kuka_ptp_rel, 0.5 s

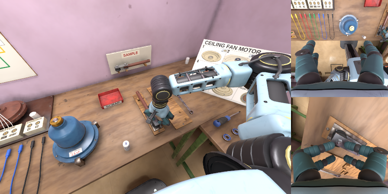R joints 103 62 -113 132 84 -81 38, 363 -214 42, 4 -7 -100, 85 53 -1, 18, tips 19 -17 109, 19 17 109, -19 17 109, -19 -17 109. L joints 161 30 -130 70 -38 115 -61, 412 240 459, 0 0 -100, 0 -100 0, 112, tips 19 66 131, 19 -66 131, -19 -66 131, -19 66 131. Torso joints 616. Base. Head -25 47. Camera 125 -34 516, 62 -29 -73, -42 -91 0

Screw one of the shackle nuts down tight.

R: PTP_REL {A1 -0.24, A2 -0.36, A3 0.30, A4 -0.21, A5 0.89, A6 4.86, A7 -62.81}
L: PTP_REL {A1 0.01, A2 0.10, A3 -0.03, A4 0.22, A5 -0.02, A6 -0.13, A7 0.06}
